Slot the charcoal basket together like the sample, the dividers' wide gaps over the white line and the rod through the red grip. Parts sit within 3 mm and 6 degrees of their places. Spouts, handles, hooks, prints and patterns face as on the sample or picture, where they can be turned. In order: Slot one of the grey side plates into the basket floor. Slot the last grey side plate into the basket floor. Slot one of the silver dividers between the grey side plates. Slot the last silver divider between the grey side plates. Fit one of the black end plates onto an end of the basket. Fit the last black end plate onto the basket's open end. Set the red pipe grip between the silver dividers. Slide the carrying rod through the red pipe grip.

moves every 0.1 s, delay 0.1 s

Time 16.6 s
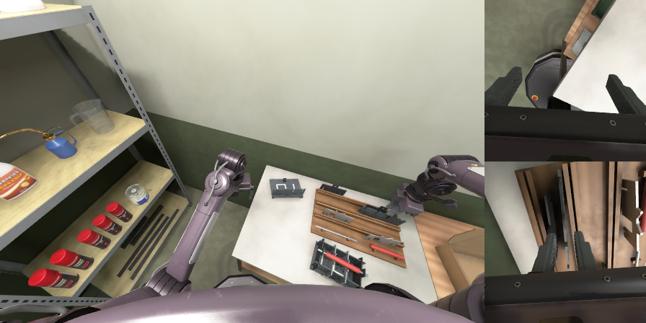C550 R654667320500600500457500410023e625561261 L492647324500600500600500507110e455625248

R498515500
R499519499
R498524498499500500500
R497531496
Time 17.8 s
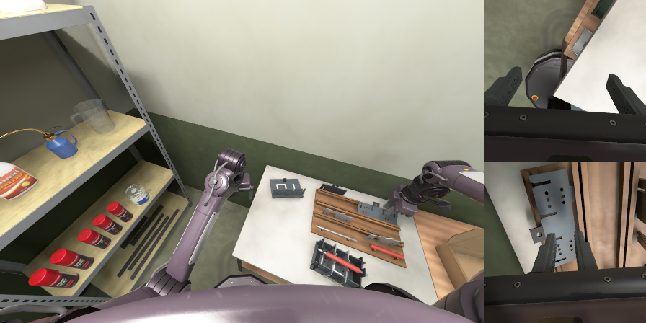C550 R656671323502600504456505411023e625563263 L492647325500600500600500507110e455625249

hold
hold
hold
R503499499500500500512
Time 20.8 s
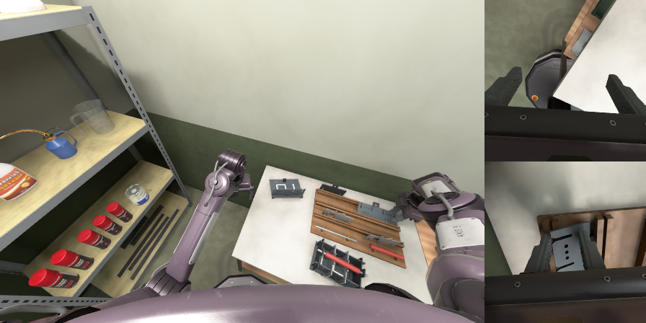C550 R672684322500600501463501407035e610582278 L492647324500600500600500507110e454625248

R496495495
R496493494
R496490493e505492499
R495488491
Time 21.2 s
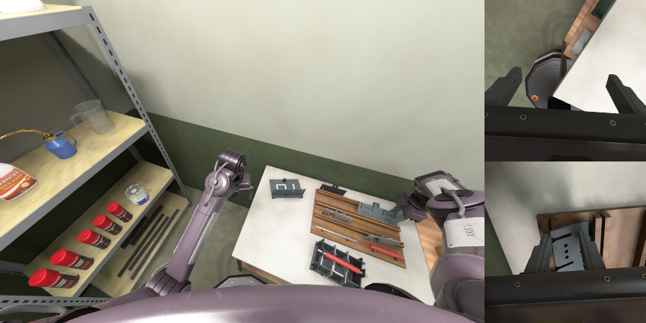C550 R672683321501600501463501407035e612578277 L492647324500600500600500507110e454625248

R494487489
R494487487
R493488486
R494492488
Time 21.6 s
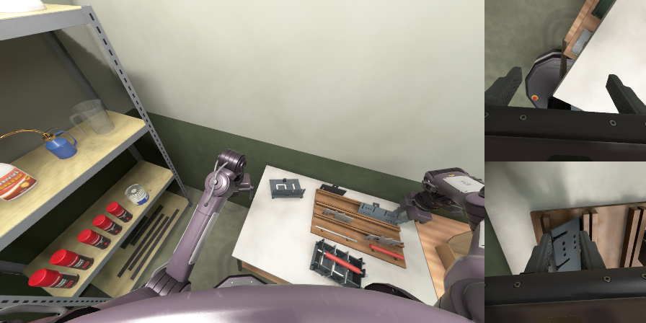C550 R670678317501600501463501407035e620569270 L492647324500600500600500507110e455625248

R494497490
R495502492
R496506493
R497506494
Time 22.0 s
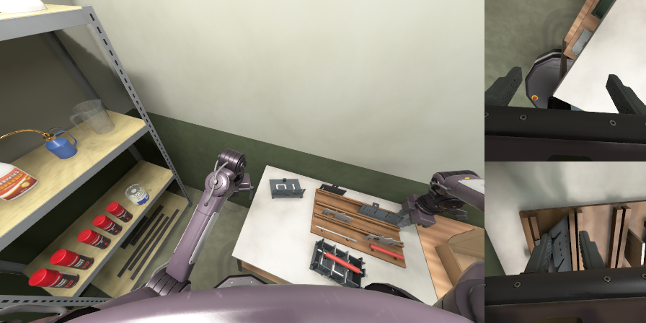C550 R669678314501600500463501407035e622567266 L492647324500600500600500507110e455625248

R497504496
R498501498
hold
hold
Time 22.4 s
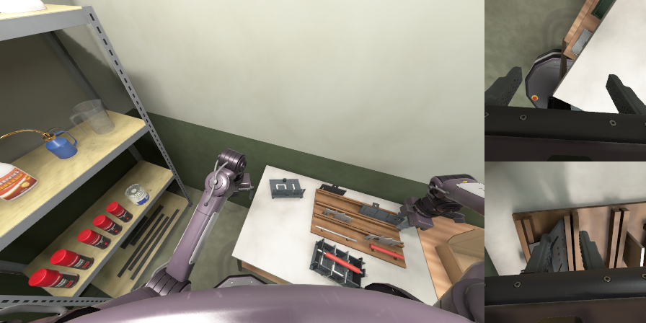C550 R668680312500600500463500407035e622568266 L492647324500600500600500507110e455625248

hold
R499498498
hold
R499498498
hold
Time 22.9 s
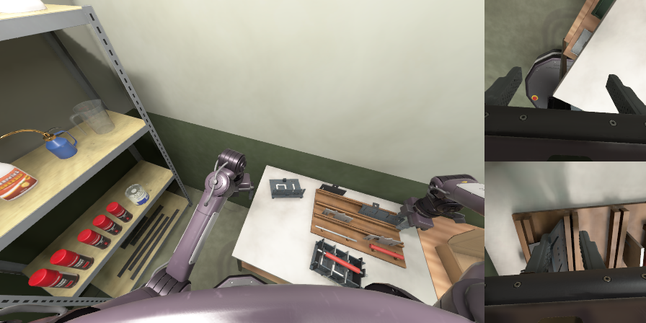C550 R668679312500600500463500407035e622567266 L492647324500600500600500507110e455625248

hold
R499498498500500500474
hold
hold
hold
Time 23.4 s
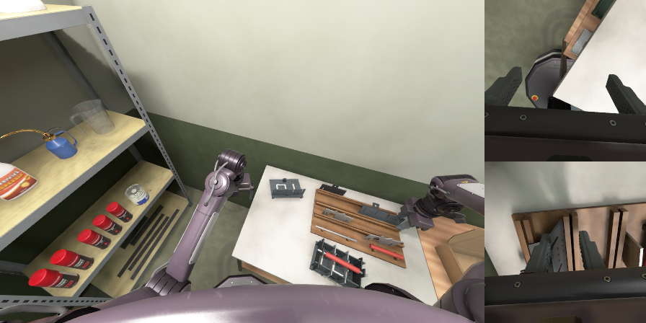C550 R668679312500600500463500407035e623567266 L492647324500600500600500507110e455625248

hold
hold
hold
R498498499
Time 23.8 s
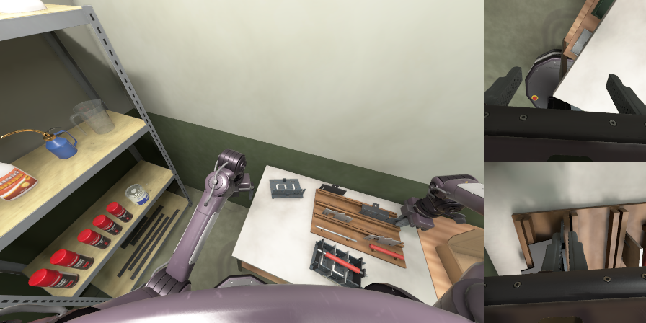C550 R668679312500600500463500407008e623567266 L492647324500600500600500507110e455625248

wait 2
R496499500
R492498502
R488498504
R485498504
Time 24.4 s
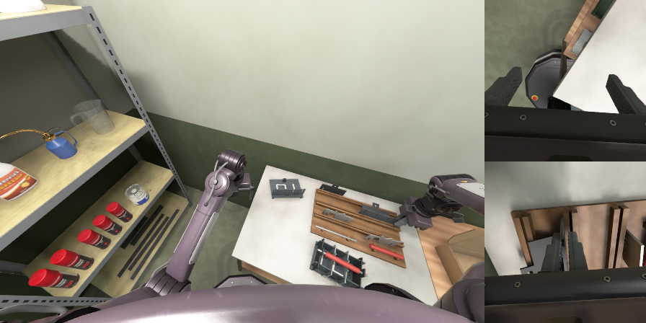C550 R666679313500600500463500407008e623567265 L492647324500600500600500507110e455625248

R483499505
R483499505
R483499505
R483498506
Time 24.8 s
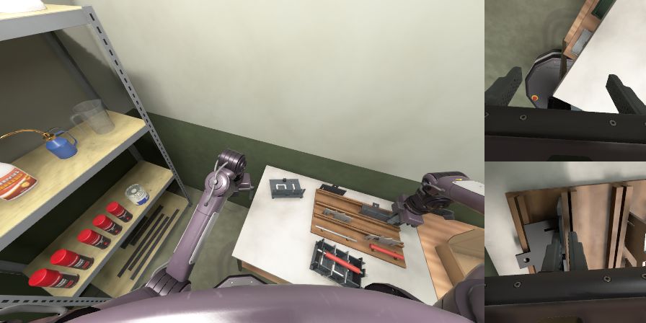C550 R659679316500600500463500407008e624565264 L492647324500600500600500507110e455625248

R485498505
R488499503
R492499501
hold
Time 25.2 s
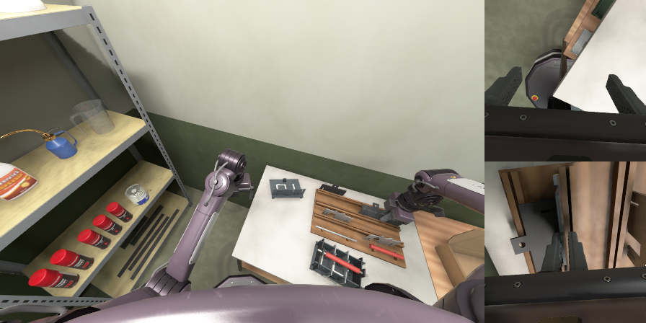C550 R654679318500600500463500407008e624565264 L492647324500600500600500507110e455625248

hold
hold
R499498499500500500492
hold
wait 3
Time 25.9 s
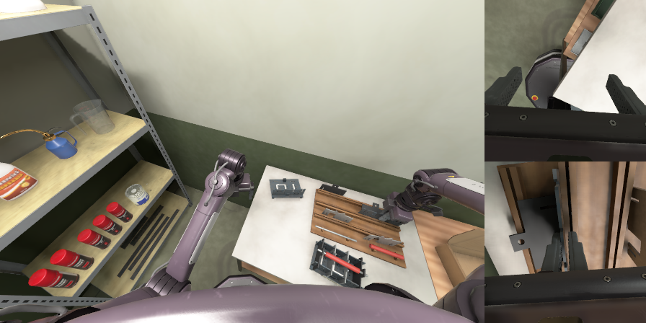C550 R654679318500600501463501407004e624565264 L492647324500600500600500507110e455625248

R498499497
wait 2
R498494497
R498486497
R498473498
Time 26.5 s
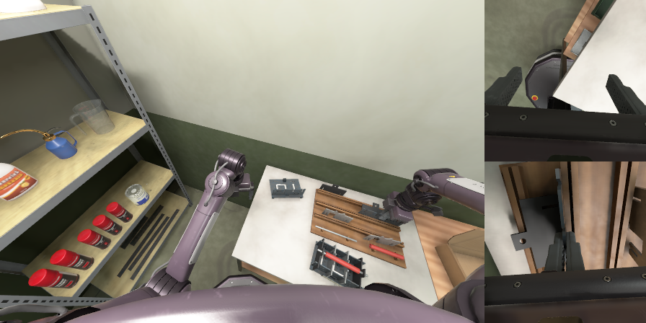C551 R653678318500600501463501407003e624563262 L492647324500600500600500507110e454625248

R495462499 L499499498
R486458505
R476459512
R466468518500498500500
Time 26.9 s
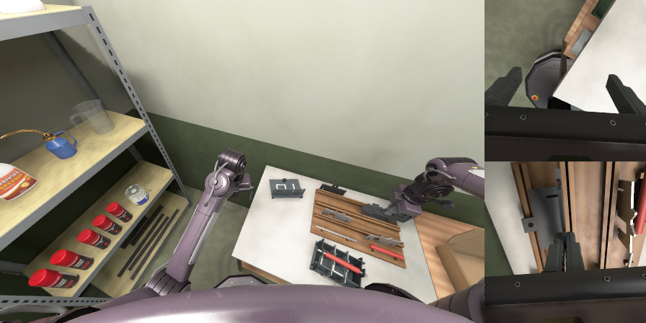C550 R649663320500600500463500407003e627558257 L492647324500600500600500507110e454625248

R460478522500495500500
R456488524500494500500
R455493524500494500500e492498522
R454496524500494500500
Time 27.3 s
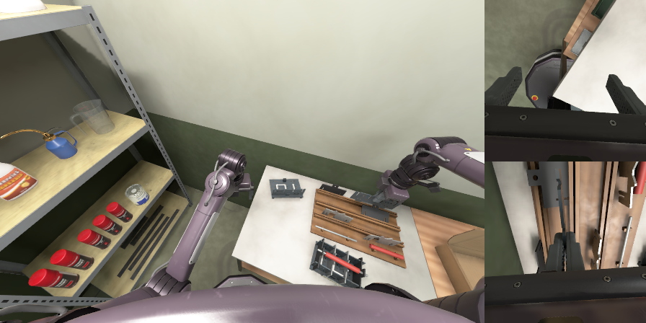C550 R632655330501600500469500405003e625557262 L492647324500600500600500507110e455625248

R455497524501494501500
R454498523500494501500
R455498523500494500500
R455498524500494500500
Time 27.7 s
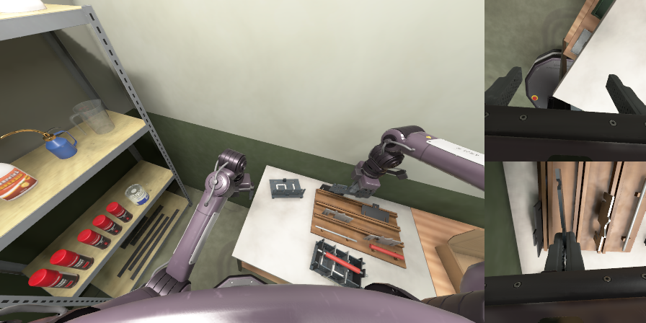C550 R615655339500600500477500403003e621558271 L492647324500600500600500507110e455625248

R455498524500494500500
R454497524500494500500e475501533
R455498523501494500500e474499532
R455498524501494500500e471502530
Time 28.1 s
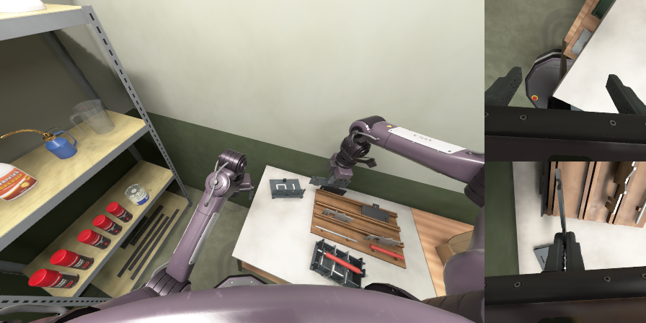C551 R592655351500600500487500401003e610559287 L492648324500600500600500507110e455625248

R455498524500494500500e466504531
R455500523500494500500
R456504523501494500500
R458511522501495500500
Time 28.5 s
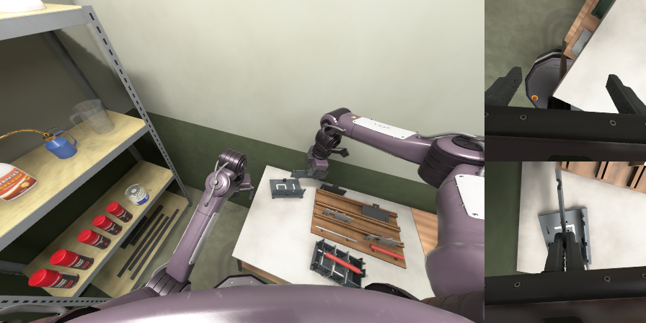C551 R573656362500600500497500400003e595561298 L492647324500600500600500507110e455625248

R461518520500496500500
R471526514500497500500
R482530509
R492523504
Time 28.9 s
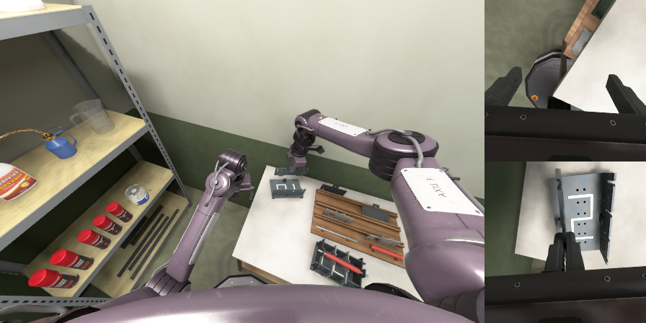C551 R559666370500600500502500400003e577568305 L493647324500600500600500507110e455625247

R497513500
R499504498
hold
hold
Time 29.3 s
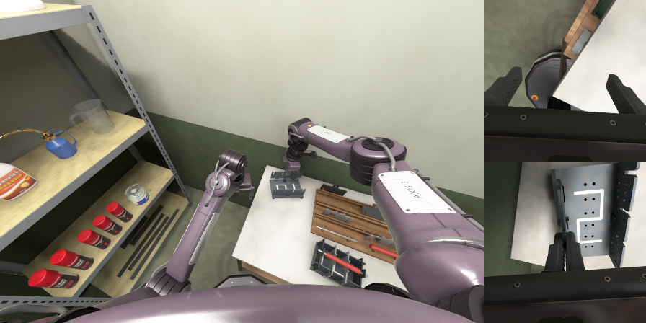C551 R557672371500600500502500400003e574571306 L493647324500600500600500507110e455625248

hold
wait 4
R500502498
R501506498
R500509497
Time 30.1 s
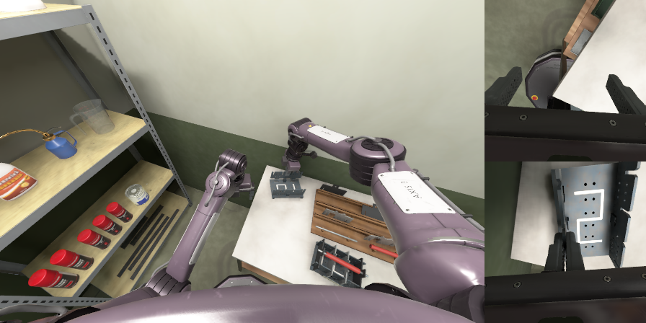C551 R557673371500600500502500400003e573572306 L493647324500600500600500507110e455625248

R499509498
R500509498
R500507498
R499505498
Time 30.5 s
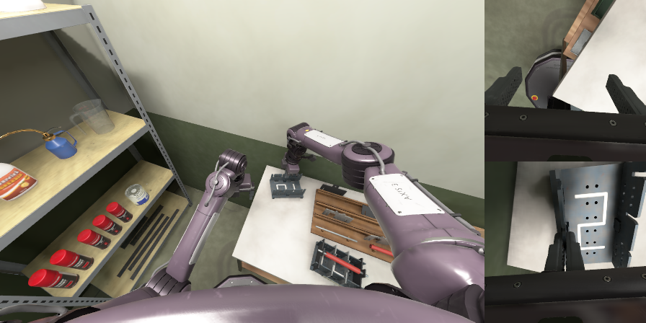C551 R558678371500600500502500400003e570575305 L493647324500600500600500507110e455625248

R499503498
hold
R500498498
hold
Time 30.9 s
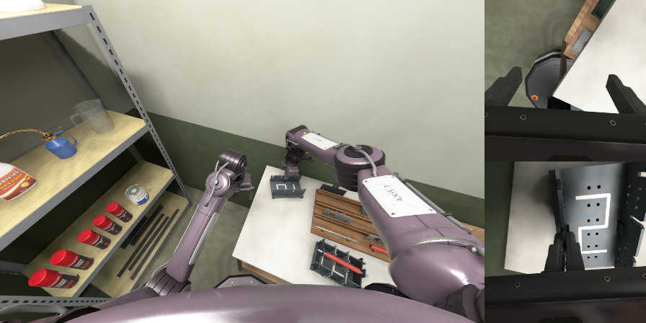C551 R558680372500600500502500400003e568576306 L493647324500600500600500507110e455625248

hold
R499499497500500499517
hold
hold
hold
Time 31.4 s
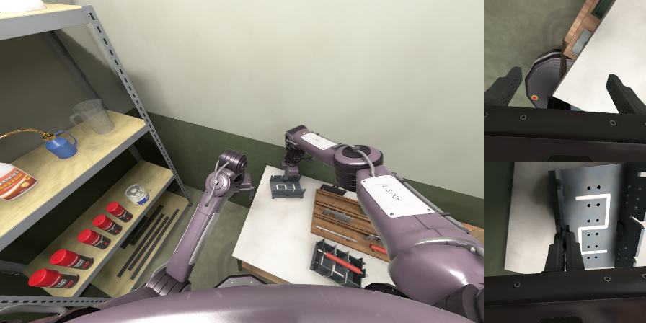C551 R558680372500600500502500400003e567577306 L493647324500600500600500507110e455625248

hold
hold
R500498497
hold
